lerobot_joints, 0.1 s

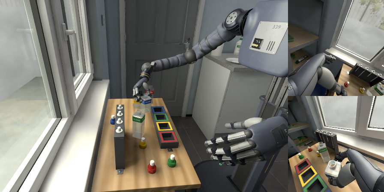R joints 22 43 -26 72 102 -55 -18, 542 -259 126, -19 67 -72, 96 29 1, 46, tips 15 12 124, 24 73 125, 6 73 125, -10 40 65, -21 39 59. L joints -7 16 21 127 45 -66 46, 489 272 286, 41 -71 -57, -86 -50 0, 96, tips 15 12 123, 21 -106 124, 4 -106 125, -13 -107 122, -28 -104 102. Torso joints 779. Camera 775 546 556, -25 -86 -44, -97 26 3
{"right_j1.pos": 22.0, "right_j2.pos": 43.0, "right_j3.pos": -26.3, "right_j4.pos": 71.8, "right_j5.pos": 102.1, "right_j6.pos": -55.1, "right_j7.pos": -18.1, "right_grip.pos": 48, "right_thumb_x.pos": 14.8, "right_thumb_y.pos": 12.4, "right_thumb_z.pos": 124.5, "right_index_x.pos": 23.8, "right_index_y.pos": 73.0, "right_index_z.pos": 125.4, "right_middle_x.pos": 6.5, "right_middle_y.pos": 73.4, "right_middle_z.pos": 125.0, "right_ring_x.pos": -9.6, "right_ring_y.pos": 40.1, "right_ring_z.pos": 64.9, "right_little_x.pos": -21.4, "right_little_y.pos": 39.0, "right_little_z.pos": 58.6, "left_j1.pos": -6.9, "left_j2.pos": 16.4, "left_j3.pos": 20.9, "left_j4.pos": 127.4, "left_j5.pos": 45.4, "left_j6.pos": -65.9, "left_j7.pos": 45.5, "left_grip.pos": 100, "left_thumb_x.pos": 15.0, "left_thumb_y.pos": 12.0, "left_thumb_z.pos": 123.1, "left_index_x.pos": 21.1, "left_index_y.pos": -105.6, "left_index_z.pos": 124.2, "left_middle_x.pos": 4.0, "left_middle_y.pos": -106.2, "left_middle_z.pos": 125.3, "left_ring_x.pos": -12.5, "left_ring_y.pos": -106.9, "left_ring_z.pos": 121.5, "left_little_x.pos": -28.1, "left_little_y.pos": -104.4, "left_little_z.pos": 102.2, "t1.pos": 778.7}

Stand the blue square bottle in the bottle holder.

{"right_j1.pos": 8.9, "right_j2.pos": 50.6, "right_j3.pos": -22.4, "right_j4.pos": 88.3, "right_j5.pos": 98.9, "right_j6.pos": -41.5, "right_j7.pos": -6.1, "right_grip.pos": 31, "right_thumb_x.pos": 15.8, "right_thumb_y.pos": 27.0, "right_thumb_z.pos": 122.6, "right_index_x.pos": 22.9, "right_index_y.pos": 65.9, "right_index_z.pos": 123.6, "right_middle_x.pos": 6.5, "right_middle_y.pos": 66.6, "right_middle_z.pos": 123.1, "right_ring_x.pos": -9.6, "right_ring_y.pos": 40.1, "right_ring_z.pos": 61.9, "right_little_x.pos": -20.4, "right_little_y.pos": 40.0, "right_little_z.pos": 55.6, "left_j1.pos": -6.9, "left_j2.pos": 16.4, "left_j3.pos": 20.9, "left_j4.pos": 127.4, "left_j5.pos": 45.3, "left_j6.pos": -65.9, "left_j7.pos": 45.6, "left_grip.pos": 100, "left_thumb_x.pos": 15.0, "left_thumb_y.pos": 12.0, "left_thumb_z.pos": 123.1, "left_index_x.pos": 21.1, "left_index_y.pos": -105.6, "left_index_z.pos": 124.2, "left_middle_x.pos": 4.0, "left_middle_y.pos": -106.2, "left_middle_z.pos": 125.3, "left_ring_x.pos": -12.6, "left_ring_y.pos": -106.9, "left_ring_z.pos": 121.5, "left_little_x.pos": -28.2, "left_little_y.pos": -104.4, "left_little_z.pos": 102.2, "t1.pos": 778.7}
